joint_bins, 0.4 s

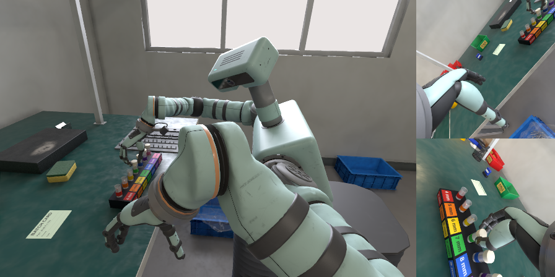R joints 107 40 -57 100 93 -94 72, 597 46 78, 0 0 -100, 79 62 0, 15, tips 13 25 104, 20 53 105, 5 53 105. L joints -44 74 108 128 139 -103 53, 355 434 194, 0 0 -100, -100 0 0, 81, tips 13 10 103, 18 -89 104, 3 -90 105. Torso joints 47. Base. Camera 224 648 494, 17 -88 -44, -98 -19 1

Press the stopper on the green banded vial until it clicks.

130 128 129 127 131 127 128 0 128 131 128 127 126 127 128 127 128 128 128 128 128 128 128 128 255 128 128 128 128 128 128 128 128 128 128 128 128 128
